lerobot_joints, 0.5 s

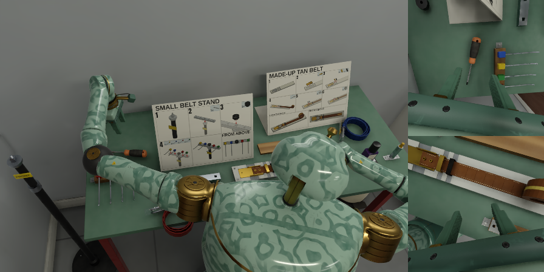R joints 66 51 -76 121 -138 83 -11, 428 -148 98, 21 31 -93, 82 -58 -1, 56. L joints 73 83 -59 70 -129 121 -139, 388 621 214, 2 -14 -99, -99 -12 0, 52. Torso joints 376. Base. Camera -340 147 1188, 61 11 -79, 21 -98 3
{"right_j1.pos": 65.8, "right_j2.pos": 51.0, "right_j3.pos": -75.6, "right_j4.pos": 120.6, "right_j5.pos": -138.4, "right_j6.pos": 83.0, "right_j7.pos": -10.8, "right_grip.pos": 51, "left_j1.pos": 72.7, "left_j2.pos": 83.5, "left_j3.pos": -58.9, "left_j4.pos": 69.9, "left_j5.pos": -129.2, "left_j6.pos": 121.5, "left_j7.pos": -138.6, "left_grip.pos": 47, "t1.pos": 375.8, "forward.pos": 0.0, "left.pos": 0.0, "turn_left.pos": 0.0}

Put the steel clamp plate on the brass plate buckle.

{"right_j1.pos": 68.4, "right_j2.pos": 48.0, "right_j3.pos": -80.8, "right_j4.pos": 110.6, "right_j5.pos": -143.6, "right_j6.pos": 101.5, "right_j7.pos": 4.1, "right_grip.pos": 51, "left_j1.pos": 72.7, "left_j2.pos": 83.5, "left_j3.pos": -58.9, "left_j4.pos": 70.0, "left_j5.pos": -129.2, "left_j6.pos": 121.5, "left_j7.pos": -138.5, "left_grip.pos": 47, "t1.pos": 375.8, "forward.pos": 0.0, "left.pos": 0.0, "turn_left.pos": 0.0}
